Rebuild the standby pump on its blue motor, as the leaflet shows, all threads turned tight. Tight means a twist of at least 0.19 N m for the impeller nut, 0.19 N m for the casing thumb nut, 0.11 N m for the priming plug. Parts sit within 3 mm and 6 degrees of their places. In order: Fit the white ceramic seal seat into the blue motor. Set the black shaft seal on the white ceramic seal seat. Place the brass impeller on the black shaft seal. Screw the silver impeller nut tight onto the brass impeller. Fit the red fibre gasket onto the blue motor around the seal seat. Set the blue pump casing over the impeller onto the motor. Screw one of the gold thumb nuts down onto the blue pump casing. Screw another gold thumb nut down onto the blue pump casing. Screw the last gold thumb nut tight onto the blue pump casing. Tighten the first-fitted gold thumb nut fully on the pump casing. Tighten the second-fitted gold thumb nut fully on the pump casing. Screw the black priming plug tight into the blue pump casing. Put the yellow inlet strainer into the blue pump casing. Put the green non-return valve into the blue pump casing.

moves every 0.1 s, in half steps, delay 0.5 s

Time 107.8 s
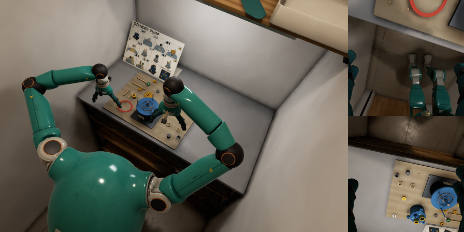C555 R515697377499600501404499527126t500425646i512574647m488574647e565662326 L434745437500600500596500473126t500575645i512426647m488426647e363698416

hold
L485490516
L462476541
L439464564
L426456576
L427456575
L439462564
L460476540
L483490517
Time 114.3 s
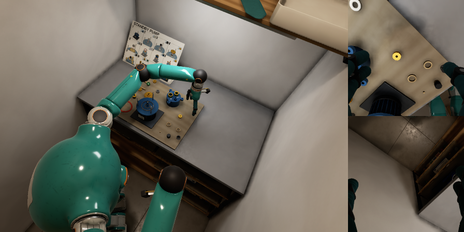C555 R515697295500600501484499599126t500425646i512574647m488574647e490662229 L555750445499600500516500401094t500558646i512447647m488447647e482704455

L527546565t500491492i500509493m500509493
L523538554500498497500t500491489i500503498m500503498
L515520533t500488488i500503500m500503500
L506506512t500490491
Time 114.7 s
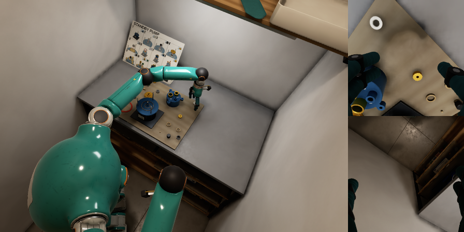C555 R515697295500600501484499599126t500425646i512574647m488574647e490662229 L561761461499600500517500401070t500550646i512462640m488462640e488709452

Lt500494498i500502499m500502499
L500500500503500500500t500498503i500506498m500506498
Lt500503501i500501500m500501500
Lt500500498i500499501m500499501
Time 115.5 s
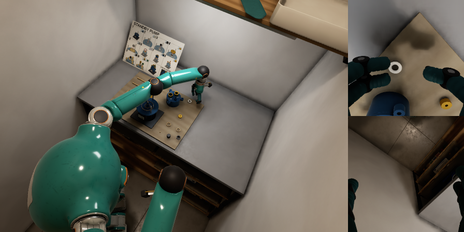C555 R515697295500600501484499599126t500425646i512574647m488574647e490662229 L565771475500600500517500402038t500529632i512474630m488474630e498714443

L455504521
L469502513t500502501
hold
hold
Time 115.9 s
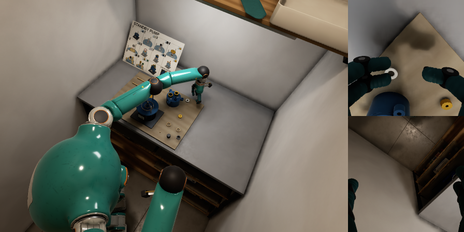C555 R515697295500600501484499599126t500425646i512574647m488574647e490662229 L564771476500600500517500402031t500524628i512476629m488476629e493714448

L500500500
hold
hold
L497516500
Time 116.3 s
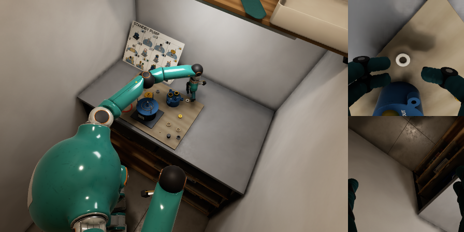C555 R515697295500600501484499599126t500425646i512574647m488574647e490662229 L556771479500600500517500402036t500527629i512474630m488474630e485713454

L493544502
L492556504
L494550501
L498538499
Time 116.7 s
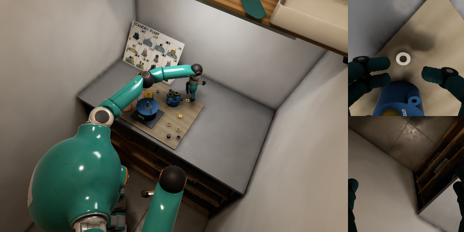C555 R515697295500600501484499599126t500425646i512574647m488574647e490662229 L556771479500600500517500402037t500527630i512474630m488474630e485713454

L500528500
L500518500
hold
hold
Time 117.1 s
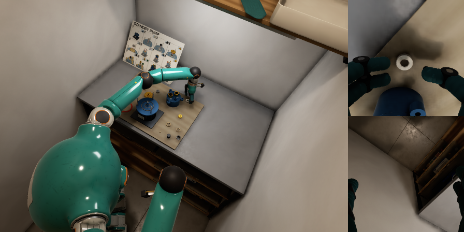C555 R515697295500600501484499599126t500425646i512574647m488574647e490662229 L555780480500600500518500402037t500527630i512474630m488474630e484717456

hold
L500502500
L500504500
hold
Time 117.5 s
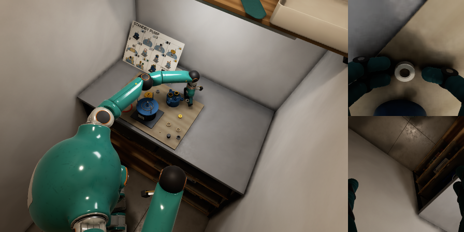C555 R515697295500600501484499599126t500425646i512574647m488574647e490662229 L555785480500600500517500402037t500527630i512474630m488474630e484719456

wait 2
L500502500t500495500i500504500m500504500
Lt500494500i500505500
Lm500505500
Li500505500m500504500
Li500505500m500504500
Lt500498500m500504500
Lt500498500i500505500m500504500
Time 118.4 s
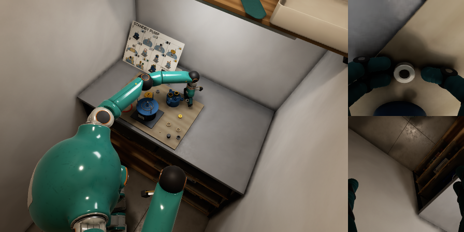C555 R515697295500600501484499599126t500425646i512574647m488574647e490662229 L555786480500600500517500402031t500524629i512476630m488476630e484719455

Lt500497500i500505500m500504500
Lt500496500m500504500
Lt500501500i500505500m500499500
Lt500500499i500501500m500501500
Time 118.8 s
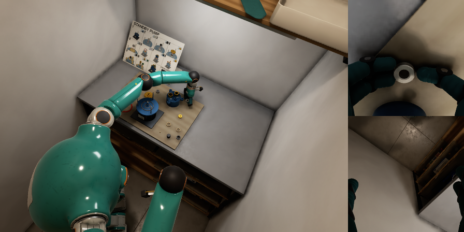C555 R515697295500600501484499599126t500425646i512574647m488574647e490662229 L555786479500600500517500402024t500522629i512481630m488480630e484719455

Lt500498498i500502499m500502499
Lt500495497i500502498m500504498
Lt500495498
L500500500t500494499i500504499m500504499
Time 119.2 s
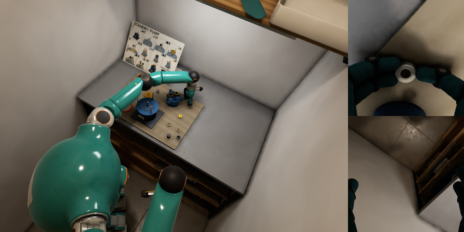C555 R515697295500600501484499599126t500425646i512574647m488574647e490662229 L555786479500600500517500402018t500520630i512485631m488483630e484719455

L500492500t500495499i500504499
L500482500
L500470500m500505498
L500466500
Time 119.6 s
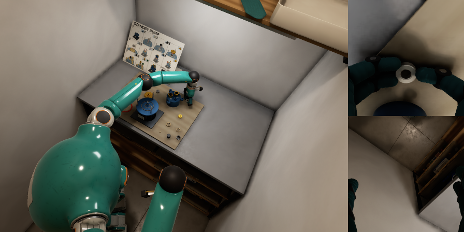C555 R515697295500600501484499599126t500425646i512574647m488574647e490662229 L555786480500600500517500402018t500519628i512486630m488483630e484720455

L500476500
hold
hold
hold
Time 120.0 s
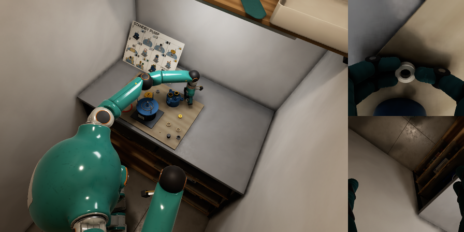C555 R515697295500600501484499599126t500425646i512574647m488574647e490662229 L555782480500600500517500402017t500519629i512485631m488483631e484718456

L482468491500494500500
L459434480499488502500
L435418469500480500500
Re500500500 L420422459500476500500e409442537
L408430452499470502500
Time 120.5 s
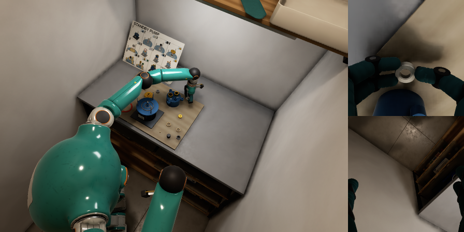C555 R515697295500600501484499599126t500425646i512574647m488574647e490662229 L555779480500600500517500402017t500519629i512486631m488483631e483717456

L400438448496468502500
L397442446497468503500
L396442444499466502500
L396444444499466502500
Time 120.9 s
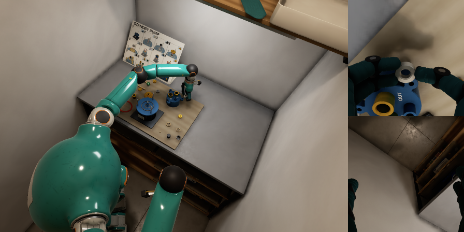C555 R515697295500600501484499599126t500425646i512574647m488574647e490662229 L545766475501600501528501404017t500519629i512486631m488483631e468707463

L397446446497466500500
L396456444496466502500
L394472443497466503500
L405490449499468502500t500496499i500505497e411480477
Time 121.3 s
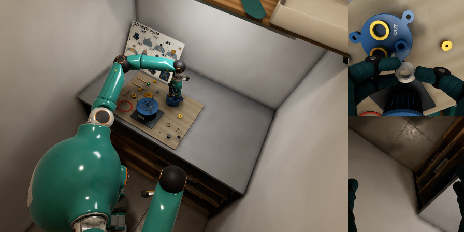C555 R515697295500600501484499599126t500425646i512574647m488574647e490662229 L524752464500600501549501413017t500519629i512486631m488483631e446696467

L423504459497474500500
L455508476497484500500
hold
hold
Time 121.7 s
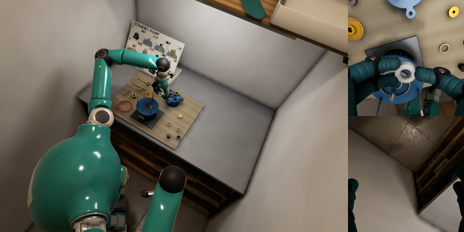C555 R515697295500600501484499599126t500425646i512574647m488574647e490662229 L502742452501600501569500428017t500519629i512486631m488483631e425688463

hold
L504516508499500502500
L506532515
L506526512
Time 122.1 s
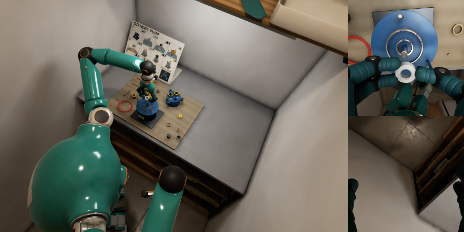C555 R515697295500600501484499599126t500425646i512574647m488574647e490662229 L489742445501600501580500440017t500519630i512486631m488484630e414686460

hold
hold
L500500500
hold
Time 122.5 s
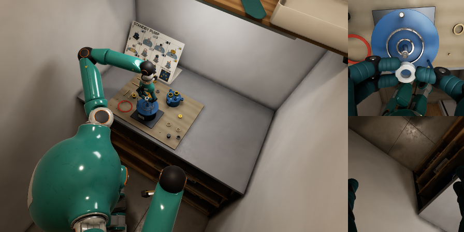C555 R515697295500600501484499599126t500425646i512574647m488574647e490662229 L489744446500600500580500440017t500519630i512486631m488484630e415686460

L501506498
L500510497
L500514497
L500516500
L500524500
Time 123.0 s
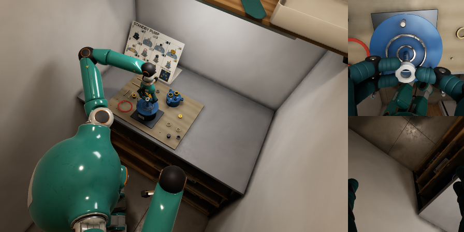C555 R515697295500600501484499599126t500425646i512574647m488574647e490662229 L490746447500600500580500440017t500519630i512486631m488484630e416686460

L500534500
L500540500
L500540500
L500532500
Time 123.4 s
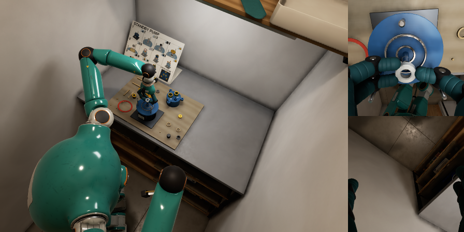C555 R515697295500600501484499599126t500425646i512574647m488574647e490662229 L490749446500600500580500440017t500519630i512486631m488484630e416686460

L500524500
hold
L500504500
hold
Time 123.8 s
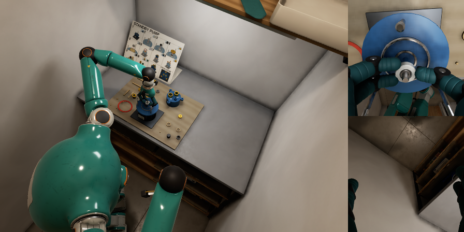C555 R515697295500600501484499599126t500425646i512574647m488574647e490662229 L490756447500600500580500440017t500519630i512486630m488484630e417686460

hold
Lt500498499i500502499m500502499
Lt500499500i500501500m500501500
Lt500502500i500498500m500498500
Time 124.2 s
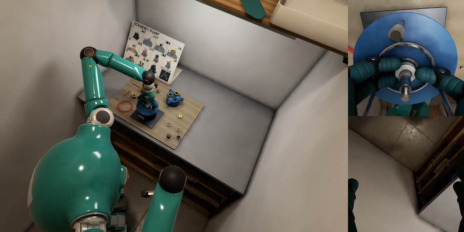C555 R515697295500600501484499599126t500425646i512574647m488574647e490662229 L490760447500600500580500439017t500519629i512486630m488484630e417686461

Lt500503500i500497500m500497500
Lt500504500i500496500m500496500
Lt500507502i500490501m500493501
Lt500508502i500489501m500492501
Li500489501m500492501
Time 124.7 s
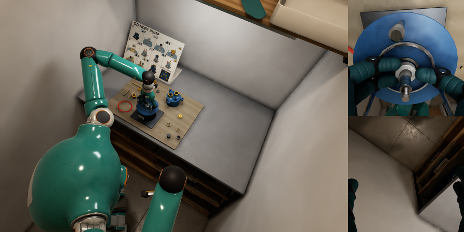C555 R515697295500600501484499599126t500425646i512574647m488574647e490662229 L490760447500600500580500439018t500520629i512486630m488483630e417686461

Lt500506502i500492501m500494501
Lt500505502i500494501m500495501
L500494500t500505501
L500474500
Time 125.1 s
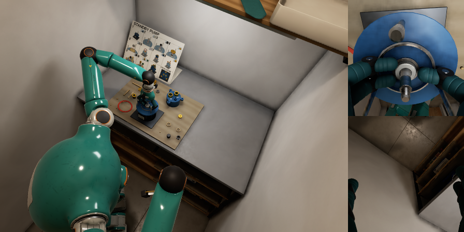C555 R515697295500600501484499599126t500425646i512574647m488574647e490662229 L490760447500600500580500440028t500524629i512479630m488478630e417686461

L500450500t500500501i500499501m500501500
L500434500t500494499i500502500e493504499
L500446500t500496500i500503500m500503500e496506502
L500474500t500497499i500501500m500501500
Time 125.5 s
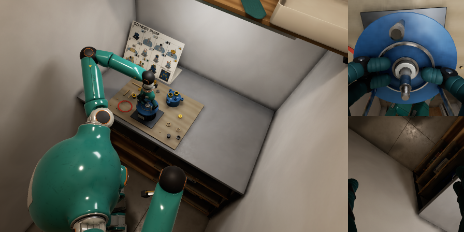C555 R515697295500600501484499599126t500425646i512574647m488574647e490662229 L490759446500600500580500439038t500528630i512473630m488473631e417686460

L500494500t500497499i500502499m500502499
Lt500499500i500502500m500501500
Lt500501499i500502499m500502499
L512490492500490500500t500502500i500501500m500501500
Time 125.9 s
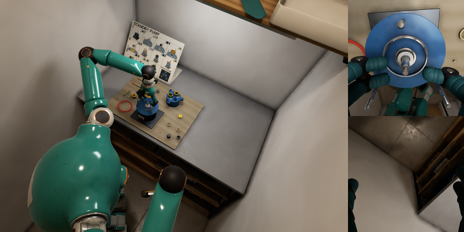C555 R515697295500600501484499599126t500425646i512574647m488574647e490662229 L490748446500600500580500440036t500526630i512473631m488474631e416687460

L533472475500470500500
L554460459502452501500i500499500m500499500
L569458446502436501500t500501500
L579478440500428500500
L580516439500426500500m500499500
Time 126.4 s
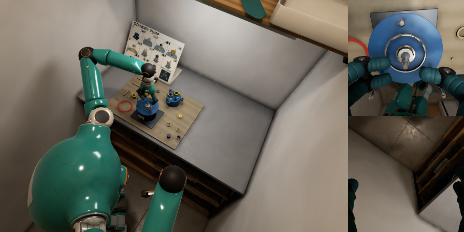C555 R515697295500600501484499599126t500425646i512574647m488574647e490662229 L490747446500600500580500440033t500525629i512475630m488475630e417687461

L576550441500430500500
L571568444500434500500
L568574447501436498500e590538490
L568576447501436498500e588536483
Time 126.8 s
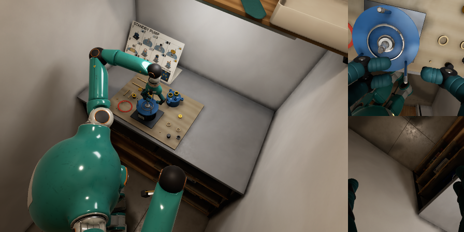C555 R515697295500600501484499599126t500425646i512574647m488574647e490662229 L502739437500600500597500475035t500527629i512474630m488475630e437691465

L568576447500438497500
L567576449500438497500
L559568455500446500500
L549554462500456500500
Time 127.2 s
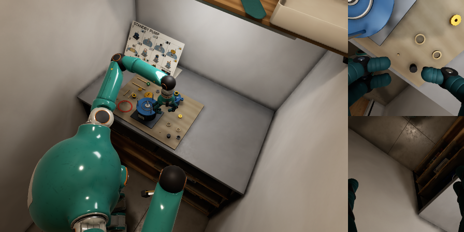C555 R515697295500600501484499599126t500425646i512574647m488574647e490662229 L518750424499600500597501525036t500527629i512474630m488474630e459700465

L533536475500470497500
L514516488500486497500
hold
hold
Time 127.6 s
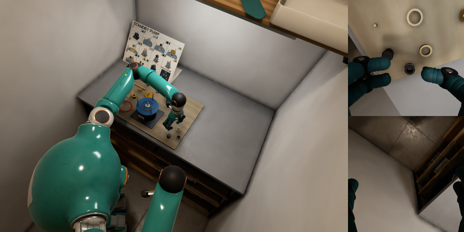C555 R515697295500600501484499599126t500425646i512574647m488574647e490662229 L533767413500600500576500565036t500527629i512474630m488474630e477710459

hold
L501520498
L500540497
L500544497
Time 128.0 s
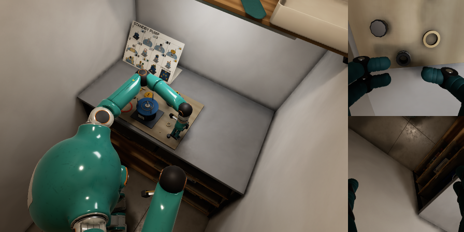C555 R515697295500600501484499599126t500425646i512574647m488574647e490662229 L538773408500600500563500578036t500527629i512474630m488474630e481713457

L501538498
L500530500
L500522500
L500512500
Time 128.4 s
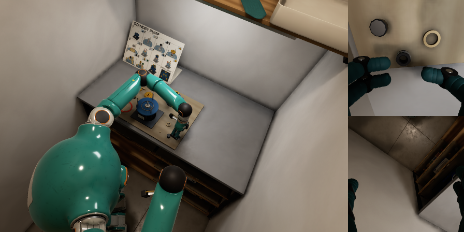C555 R515697295500600501484499599126t500425646i512574647m488574647e490662229 L538776408500600500563500578036t500527629i512474630m488474630e482715457

hold
hold
Lt500495500i500504500m500504500
Lm500505500
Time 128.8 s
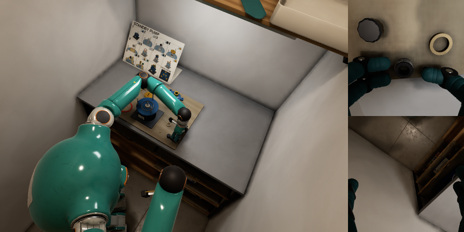C555 R515697295500600501484499599126t500425646i512574647m488574647e490662229 L538783408500600500563500578036t500527629i512474630m488474630e482718457

Li500504500
Lt500497500i500505500m500505500
Lm500505500
Lt500498500i500504500
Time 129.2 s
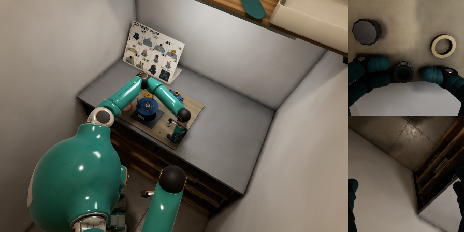C555 R515697295500600501484499599126t500425646i512574647m488574647e490662229 L538784408500600500563500578034t500526629i512475630m488475630e482718457

Lt500497500i500504500m500505500
Lt500497500i500504500m500505500
Lt500496500i500504500
Lt500501500i500504500m500499500
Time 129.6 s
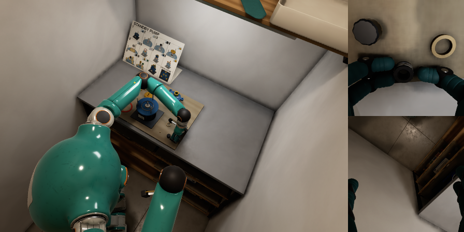C555 R515697295500600501484499599126t500425646i512574647m488574647e490662229 L538784408500600500563500578024t500521629i512480630m488481630e482718457

Li500504501m500499500
Lt500499499i500499500m500501499
Lt500496498i500500499m500503499
hold
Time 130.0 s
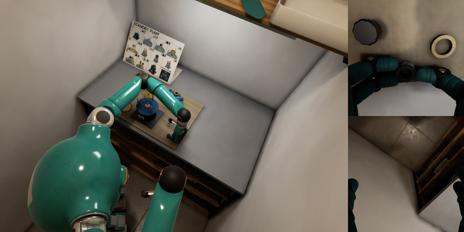C555 R515697295500600501484499599126t500425646i512574647m488574647e490662229 L538784408500600500563500578017t500519630i512484630m488485631e482718457

Lt500497499i500501499
L500492500i500502499m500503499
L500482500m500504499
L500470500t500497499i500503499
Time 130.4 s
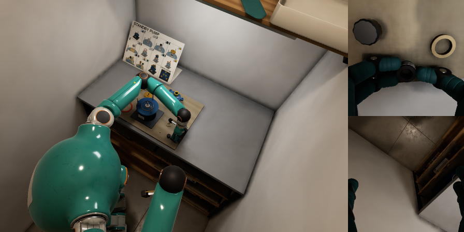C555 R515697295500600501484499599126t500425646i512574647m488574647e490662229 L538784408500600500563500578017t500519629i512485631m488485630e482718457

L500466500
L500476500t500496499m500504498
Li500503499
hold
